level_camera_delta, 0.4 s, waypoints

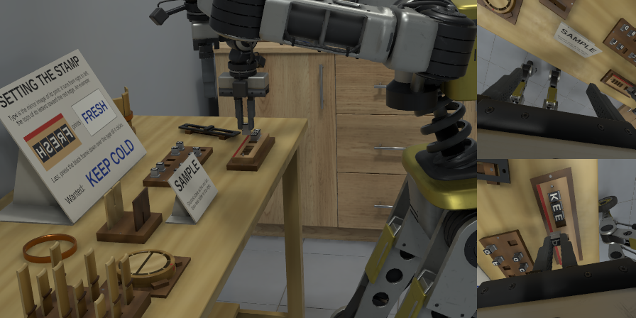R -16 568 1803, -1 100 0, 97 1 -25, 14. L -76 369 1442, 0 100 0, -5 0 100, 110. Base. Camera 1427, -2 34 94, 100 6 0

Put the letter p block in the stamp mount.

R514518508500500499495 L500500500 B499500500
